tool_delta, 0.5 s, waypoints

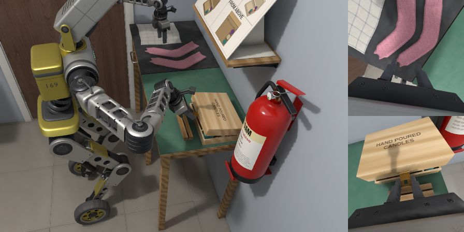R 130 907 888, 60 79 14, 22 0 -97, 26. L -13 848 1389, 8 100 4, 47 0 -88, 49. Base. Camera 991, 4 72 69, 100 -6 0

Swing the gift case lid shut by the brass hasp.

R478500522500494500495 L499500502500500501500 B500500500
